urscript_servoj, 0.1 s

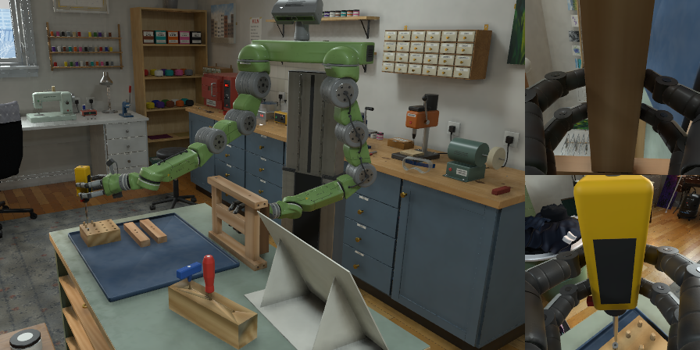R joints 6 27 33 19 77 62 -10, 735 -468 218, 49 -85 -18, -86 -50 1, 34, tips 18 -23 144, 18 27 145, -18 27 145, -18 -23 144. L joints -40 -21 -9 103 36 27 -48, 440 -11 122, 92 -40 2, 2 0 -100, 42, tips 19 31 144, 18 -28 144, -18 -27 144, -18 31 145. Torso joints 796. Base. Camera 1688 1002 747, -78 -56 -28, -58 81 2
servoj([0.1040, 0.4671, 0.5795, 0.3283, 1.3514, 1.0802, -0.1820]) # right
rq_move(186) # right
set_thumb([0.018, -0.023, 0.144]) # right
set_index([0.018, 0.027, 0.145]) # right
set_middle([-0.018, 0.027, 0.145]) # right
set_ring([-0.018, -0.023, 0.144]) # right
servoj([-0.6901, -0.3751, -0.1506, 1.8017, 0.6219, 0.4794, -0.8319]) # left
rq_move(169) # left
set_thumb([0.019, 0.031, 0.144]) # left
set_index([0.018, -0.028, 0.144]) # left
set_middle([-0.018, -0.027, 0.144]) # left
set_ring([-0.018, 0.031, 0.145]) # left
set_torso([0.796])
set_base([0.000, 0.000, 0.0000])

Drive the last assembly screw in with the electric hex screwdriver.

servoj([0.1008, 0.4643, 0.5857, 0.3289, 1.3534, 1.0841, -0.1882]) # right
rq_move(215) # right
set_thumb([0.018, 0.023, 0.113]) # right
set_index([0.018, -0.033, 0.100]) # right
set_middle([-0.018, -0.034, 0.100]) # right
set_ring([-0.018, 0.034, 0.095]) # right
servoj([-0.6906, -0.3740, -0.1536, 1.7965, 0.6088, 0.4878, -0.8141]) # left
rq_move(199) # left
set_thumb([0.018, -0.017, 0.118]) # left
set_index([0.018, 0.032, 0.102]) # left
set_middle([-0.018, 0.031, 0.102]) # left
set_ring([-0.018, -0.032, 0.100]) # left
set_base([0.000, 0.000, 0.0001])
